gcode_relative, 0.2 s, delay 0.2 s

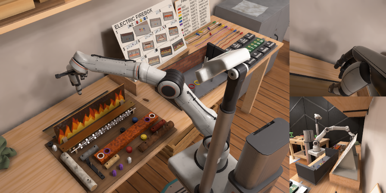R 703 421 217, 5 -1 -100, 99 -12 5, 41, tips 20 29 180, 32 109 182, 7 74 164, -14 58 94, -31 56 85. Base. Camera -446 730 1199, 61 -40 -68, -54 -84 0

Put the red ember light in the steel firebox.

G91 G1 X0.0 Y0.0 Z0.0 A0.0 B0.0 C0.0 S98.9
M100 (thumb) -0.2 -1.7 -0.6
M100 (index) -2.7 1.3 -0.7
M100 (middle) -0.2 -1.1 -2.6
